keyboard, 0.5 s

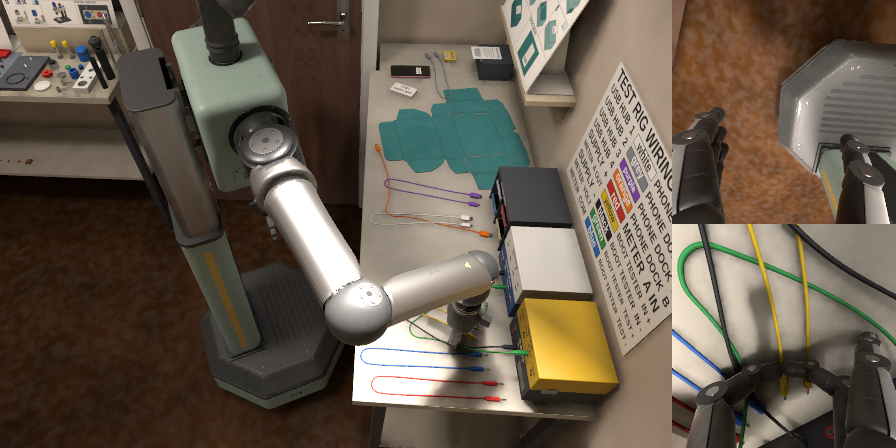R 271 1068 510, 11 99 7, 53 -11 84, 0, tips 0 -10 129, 23 87 141, 0 5 132, -23 89 140. L -287 1421 1127, -1 100 0, 36 0 -93, 126, tips 0 76 145, 23 -74 147, 0 -74 147, -23 -74 147. Base. Camera 1891, -2 79 62, 100 2 0

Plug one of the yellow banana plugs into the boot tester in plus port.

R> a2 r18 w1 thumb 0 -3 2 index 0 4 -3 middle 0 4 3 ring 0 3 -3
